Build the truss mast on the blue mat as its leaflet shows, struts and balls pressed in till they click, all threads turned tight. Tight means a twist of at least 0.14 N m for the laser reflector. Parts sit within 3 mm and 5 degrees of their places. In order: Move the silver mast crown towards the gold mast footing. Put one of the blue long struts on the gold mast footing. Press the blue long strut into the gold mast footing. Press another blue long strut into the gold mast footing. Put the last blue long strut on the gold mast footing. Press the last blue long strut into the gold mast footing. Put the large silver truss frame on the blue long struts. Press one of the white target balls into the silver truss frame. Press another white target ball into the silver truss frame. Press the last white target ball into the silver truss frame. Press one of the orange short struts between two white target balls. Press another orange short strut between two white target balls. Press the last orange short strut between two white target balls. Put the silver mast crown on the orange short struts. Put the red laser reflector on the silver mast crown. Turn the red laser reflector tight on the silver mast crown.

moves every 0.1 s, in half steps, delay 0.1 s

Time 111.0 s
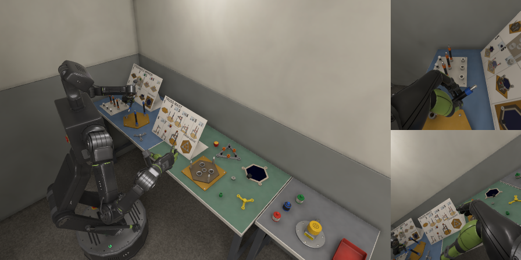C538 R469690448468530590594500533096t515488623i521606624m504606625r487607622l472604602e416737397 L382754661527585546592491461010t515467624i524442626m507441625r490459560l478460554e320708613

L526478500527526490500
L523476494525524488500
L511480485525524488500
L500482476525526486500
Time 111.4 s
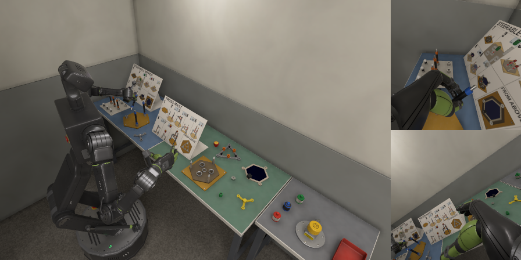C538 R469690448468530590594500533096t515488623i521606624m504606625r487607622l472604602e416737397 L387750661543572554582494443010t515467624i524442626m507441625r490459560l478460554e314706612

L490488473521522486500
L486494477515518489500
L486498481511514491500
L485500483511514489500e463498483
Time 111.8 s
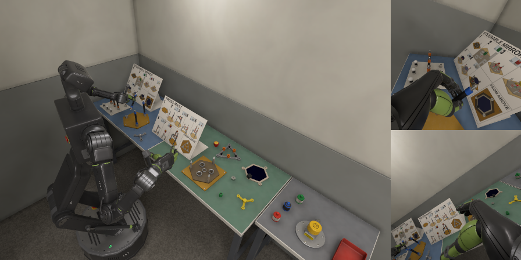C538 R469690448469530590594500533096t515488623i521606624m504606625r487607622l472604602e416737397 L385748655557561555572495431010t515467624i524442626m507441625r490459560l478460554e305700611

L485500485511514489500e456518472
L483502487511512491500e455526468
L483500487511512491500e457524466
L481500484511512489500t502494498i500503499r500499499l500499499e453530458
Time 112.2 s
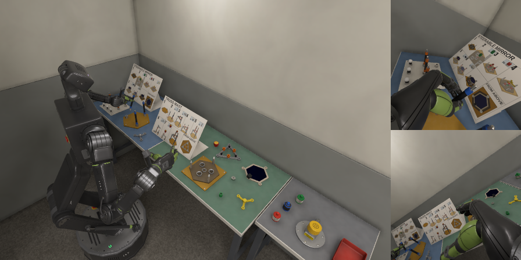C538 R469690448469530590594500533096t515488623i521606624m504606625r487607622l472604602e416737397 L383748651568551553563496423010t515467624i524442626m507441625r490459560l478460554e296704604

L479500484513514487500e446534447
L475502484515516485500e441538435
L474502480516520481500e439548417
L472502478516522479500e439560393
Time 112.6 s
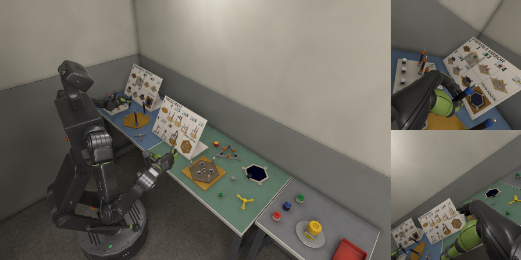C538 R469690448469530590594500533096t515488623i521606624m504606625r487607622l472604602e416737397 L380748647579539548553497415010t516467624i524442626m507441625r490458559l478459553e284712591

L468502477518524477500e449572371
L468500477518524475500e468580355
L472504476514524477500e494586351
L476506478512522479500e524586360
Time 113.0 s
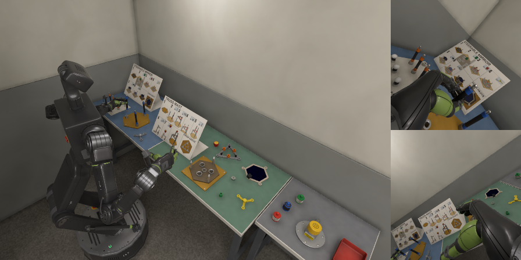C538 R469690448469530590594500533096t515488623i521606624m504606625r487607622l472604602e416737397 L374748642591520535536499407010t516467624i524442626m507442625r490458559l478459553e277728562

L483518483507518483500e544576385
L491534489e551562418
L498530496502504496500e540540451
L500514500e520518480
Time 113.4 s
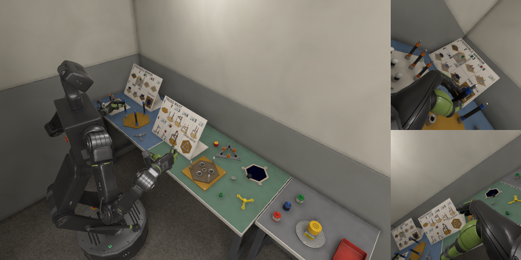C538 R469690448469530590594500533096t515488623i521606624m504606625r487607622l472604602e416737397 L371753638595511528528500404010t516467624i524442626m507442625r490458559l478459553e286741543

Le504504496
L502500502
hold
L502504500498500502500t500493498r500500499
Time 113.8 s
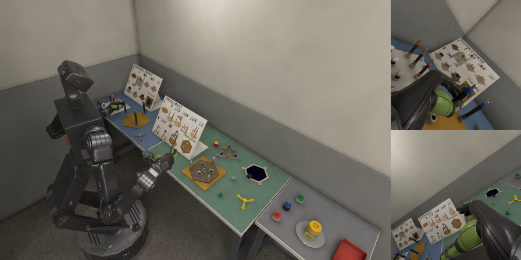C538 R469690448469530590594500533096t515488623i521606624m504606625r487607622l472604602e416737397 L371753638595511528528500404010t516467624i524442626m507442625r490458559l478459553e286742543

L504510500494500503500t500492498
L504510500494500503500i499504499l500500499e487488515
Lr500500499e496496506
hold
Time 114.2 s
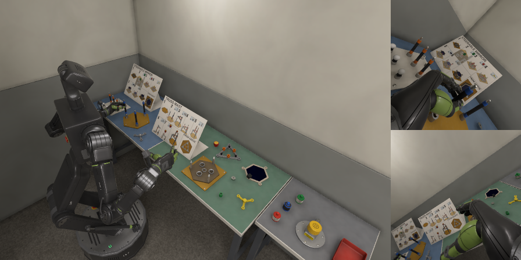C538 R469690448469530590594500533096t515488623i521606624m504606625r487607622l472604602e416737397 L371755638595514528528498404010t515467624i524442626m507441625r490458558l478459553e284740545

hold
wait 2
L502500504
hold
hold
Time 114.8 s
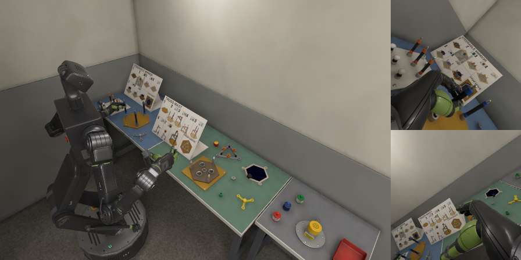C538 R469690448469530590594500533096t515488623i521606624m504606625r487607622l472604602e416737397 L371755638595514528528498404010t515467624i524442626m507441625r490458558l478459552e284740545

hold
L500502502496500500500
L500504502494500498500
L500512500
L502520500
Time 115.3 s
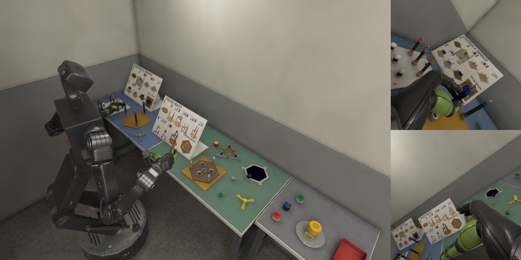C538 R469690448469530590594500533096t515488623i521606624m504606625r487607622l472604602e416737397 L371756638595513527528495404010t515467624i524442626m507441625r490458558l478459552e284740546

L500526502
L502524502
L500514500
L500504500
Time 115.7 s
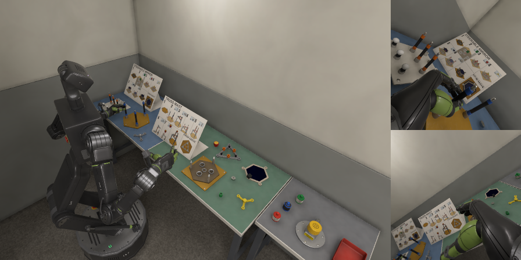C538 R469690448469530590594500533096t515488623i521606624m504606625r487607622l472604602e416737397 L371761638595513527528495404010t515467624i524442626m507441625r490458558l478459552e288743542

hold
hold
Lt501496499i500502499m500502499
Lt500501500i500501500m500501500
Lt500502500i500498500m500498500
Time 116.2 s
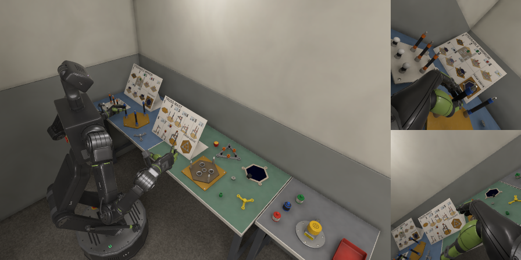C538 R469690448469530590594500533096t515488623i521606624m504606625r487607622l472604602e416737397 L371761638595513527528495404012t515468624i524442626m507441625r490458558l478459552e288743542

Lt500504500i500496500m500495500
Lt500508500i501489500m500490500r500500502l500500502
L502500502t500506500i500491500m500492500r500501504
Ll501502503
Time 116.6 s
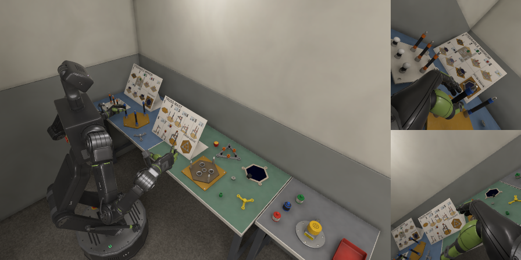C538 R469690448469530590594500533096t515488623i521606624m504606625r487607622l472604602e416737397 L371761638595513527528495404027t515474624i525433626m507432625r490458560l478459554e288743542

Li499499500r500500504l501502503
Ll500500503
Lr500500502l500500503
Lr500500502
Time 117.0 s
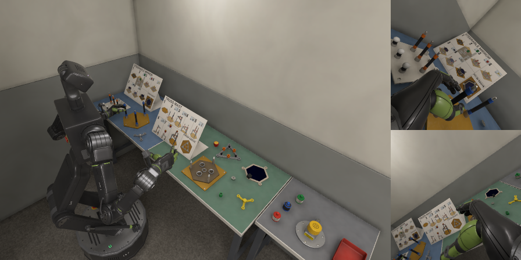C538 R469690448469530590594500533096t515488623i521606624m504606625r487607622l472604602e416737397 L371761638595513527528495404029t515475624i524432626m507431625r490459564l478460558e288743542

Ll501501502
Lr500501502
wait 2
L478498496
L459492491500500502500
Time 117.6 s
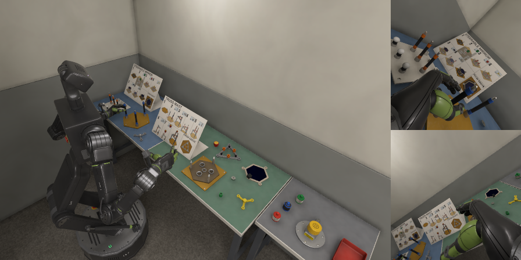C538 R469690448469530590594500533096t515488623i521606624m504606625r487607622l472604602e416737397 L368760637595514527528495404029t515475624i524432626m507431625r490460566l479461560e288743541

L457484488497502508500
L468474493497504514500e440444519
L484468499496506522500e432424548
L498466504494508530500e429404576
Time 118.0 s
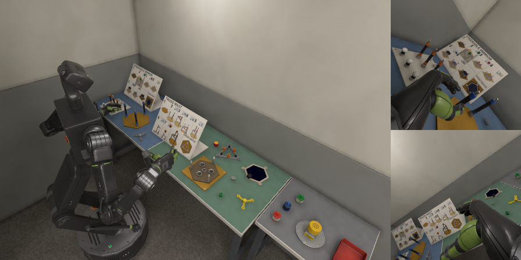C538 R469690448469530590594500533096t515488623i521606624m504606625r487607622l472604602e416737397 L362756636594523525526496404029t515475624i524432626m507431625r490460566l479461560e275731545

L504464504491508533500e438392589
L506464502493508534500e457390587
L506464502495510534500e471396578
L508466505495510534500e487426557
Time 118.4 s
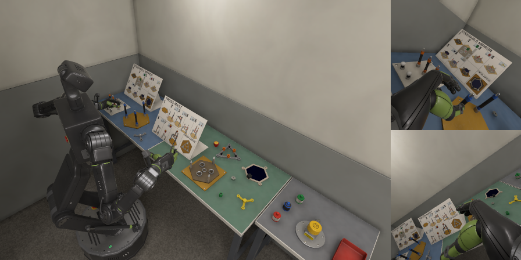C538 R469690448469530590594500533096t515488623i521606624m504606625r487607622l472604602e416737397 L362748636585550516520498402029t515475624i524432626m507431625r490460566l479461560e265708563

L510474505493508534500e499462538
L512480505495508532500e507482533
L511496507496508528500e509488533
L511508507496508524500e511496531
